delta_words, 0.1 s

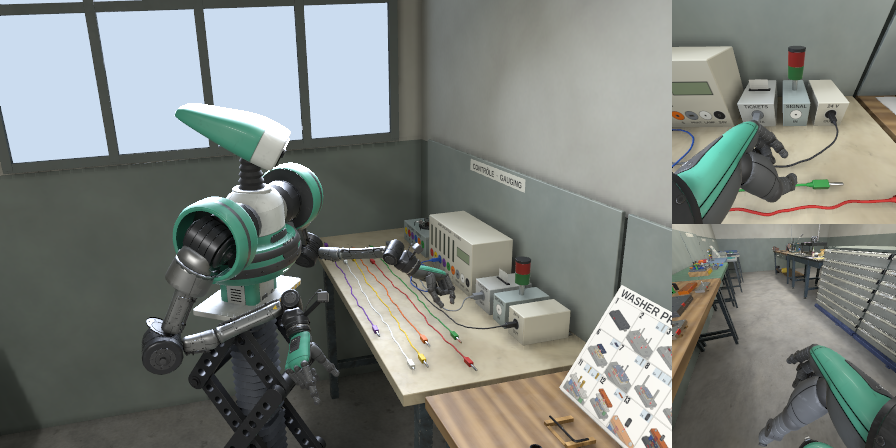R -60 759 1149, 56 80 -22, -37 1 -93, 72, tips 15 -12 123, 15 106 124, 6 43 74, -10 40 66, -22 39 60. L 304 763 1580, 30 81 -50, -87 1 -50, 14, tips 15 -26 124, 15 -67 126, 6 -44 74, -10 -41 66, -21 -39 60. Base. Camera 850, -1 30 95, 100 5 0

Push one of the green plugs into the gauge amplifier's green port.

R right 0 close 1t500500500i500500500m500500500r500500500l500500500 L down 4 near 7 cw 9 close 1t500500500m500501500r500500500l500500500 B500500500
